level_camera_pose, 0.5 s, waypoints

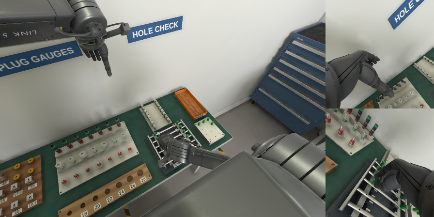R 4 665 284, 0 100 5, -49 -5 87, 5, tips 11 30 105, 18 48 105, 3 47 106, -8 34 55, -18 33 50. L -188 279 402, 0 100 0, 48 0 -88, 81, tips 13 10 103, 18 -89 104, 3 -90 105, -11 -90 102, -24 -88 86. Base. Head -29 52. Camera 1556, 0 79 62, 100 0 0
R501666321500600505451495587005t500500500i500500500m500500500r500500500l500500500 L453570350500600500548500412081t500500500i500500500m500500500r500500500l500500500 B500500500 E500500

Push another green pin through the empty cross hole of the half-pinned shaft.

R501667321500600505451495587000t502507498i499494498m500499500 B500501500
